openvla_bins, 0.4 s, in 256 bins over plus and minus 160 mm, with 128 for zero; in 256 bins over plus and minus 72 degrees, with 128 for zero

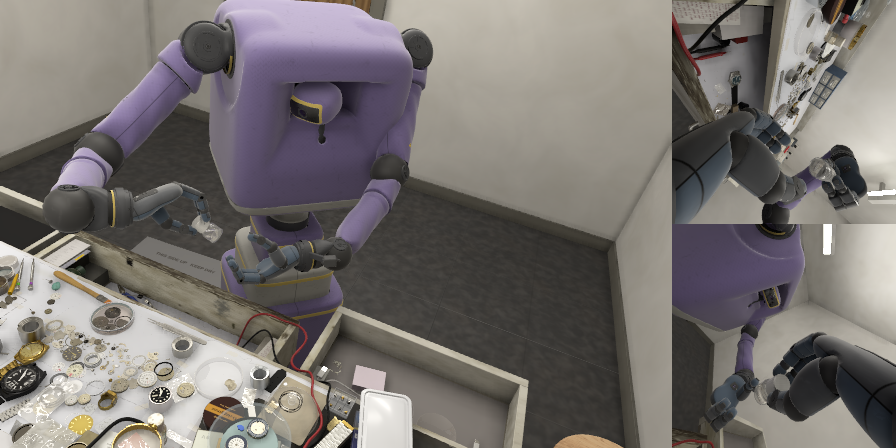R -245 -5 889, 64 56 52, 58 -80 15, 16, tips 17 22 105, 26 54 107, 7 54 107. L -176 51 962, -67 -53 -52, 65 -76 -7, 45, tips 17 -10 106, 26 -71 107, 7 -71 107. Camera 720, 14 -82 -56

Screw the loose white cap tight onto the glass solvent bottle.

139 132 143 127 125 123 6 128 128 128 128 128 128 128 128 128 128 128 128 128 128 128 140 128 128 128 128 128 128 128 128 128
